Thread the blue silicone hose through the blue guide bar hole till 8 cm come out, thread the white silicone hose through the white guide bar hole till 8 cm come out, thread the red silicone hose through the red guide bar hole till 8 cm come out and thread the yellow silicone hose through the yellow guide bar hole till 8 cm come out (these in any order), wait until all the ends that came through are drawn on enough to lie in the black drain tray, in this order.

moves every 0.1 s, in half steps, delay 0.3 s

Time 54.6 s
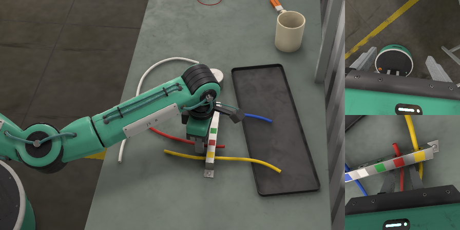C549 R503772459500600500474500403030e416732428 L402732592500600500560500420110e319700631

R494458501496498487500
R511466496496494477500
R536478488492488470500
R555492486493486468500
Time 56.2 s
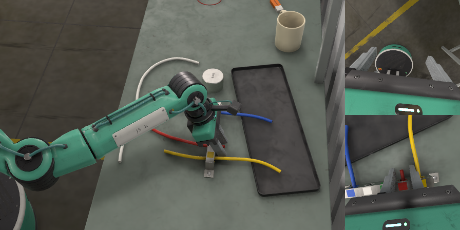C549 R517773455539592495486500401029e412733419 L402732592500600500560500420110e319700631

hold
R500494498500500498500
R509492497499500494500
R525488496498500489500
R544484493497500483500
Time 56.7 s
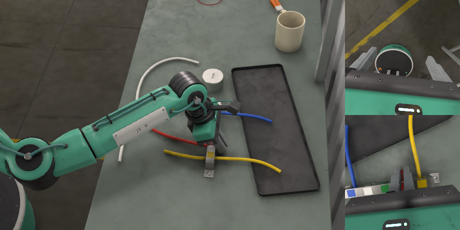C549 R518772456539592495486500401006e412733419 L402732592500600500560500420110e319700631

R562486490497500477500
R577492490496500473500
R580496490494500471500
R578498490494500471500
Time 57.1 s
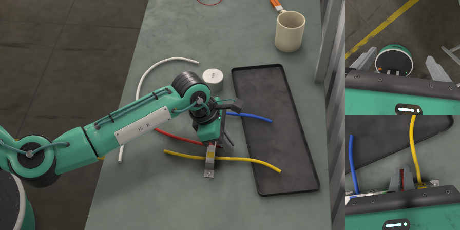C549 R525770454547588493486500401006e414733423 L402732592500600500560500420110e319700631

R572502491496500473500
R562506494496500475500
R547508495495500479500
R531504495498500486500
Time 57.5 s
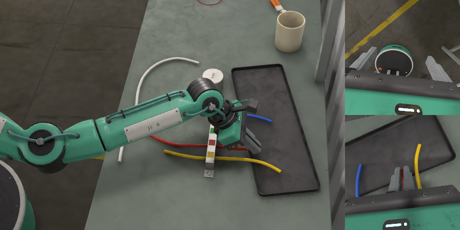C549 R542771452563577491486500401006e418733435 L402732592500600500560500420110e319700631

R517502497499500492500
hold
hold
hold
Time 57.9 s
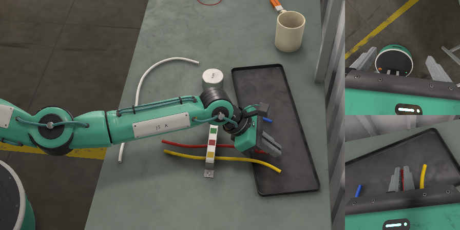C549 R552773451572569490486501401006e420733444 L402732592500600500560500420110e319700631

hold
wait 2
R492494501
hold
R492496501
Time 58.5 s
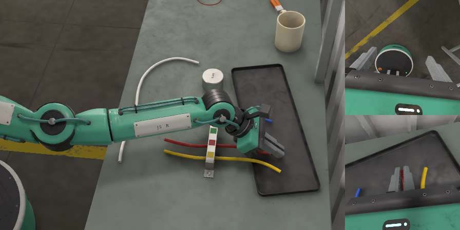C549 R553773452572568490486500401006e420733444 L402732592500600500560500420110e319700631

hold
hold
hold
R494496499500500500514
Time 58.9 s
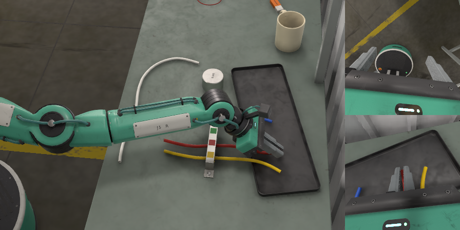C549 R552773452572568490486500401006e420733443 L402732592500600500560500420110e319700631

hold
hold
R496494501
R494492501
R488484502500502500500
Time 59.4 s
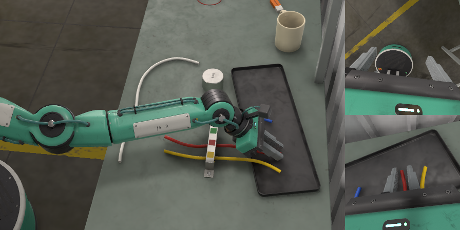C549 R552773451572569490486500401020e420733443 L402732592500600500560500420110e319700631

R475476502500504502500
R447470504501516508500
R414470507504530515500
R385478510508546524500
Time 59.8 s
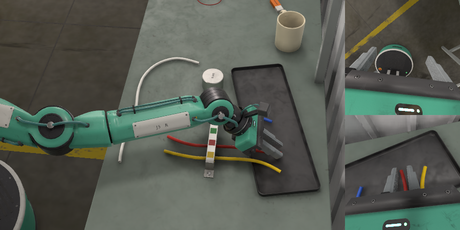C549 R549770452571570488483500401020e419733439 L402732592500600500560500420110e319700631

R369488512514558528500
R362494515517562531500
R357494518520564529500e491496478
R355494518524564528500
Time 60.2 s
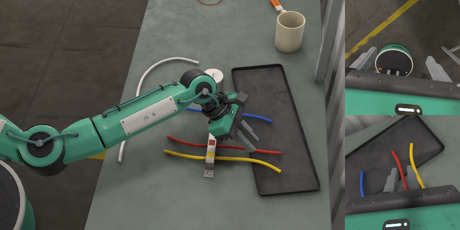C549 R529766453555579474456501410020e415734427 L401732592500600500560500420110e319700632

R357494520526564526500
R359494522529562523500
R360492525531562519500
R362490525534564515500e467490440
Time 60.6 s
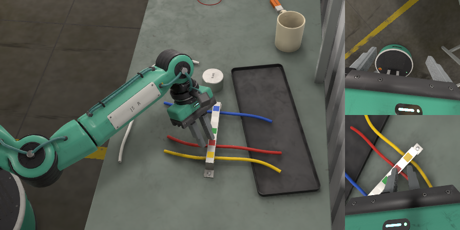C549 R496765457522593471417502444020e412734419 L402732592500600500560500420110e319700631

R366492526532564513500e458482431
R373498524531564509500e454478430
R389506523528562504500
R419508516522552503500
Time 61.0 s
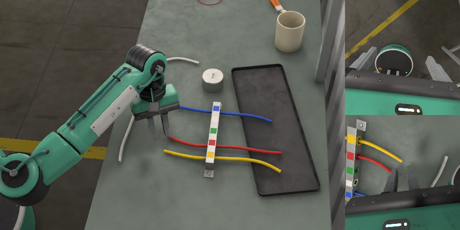C549 R471764461505599485402502481020e404732405 L402732592500600500560500420110e319700631

R448508510514536502500
R475506506508520501500
hold
hold
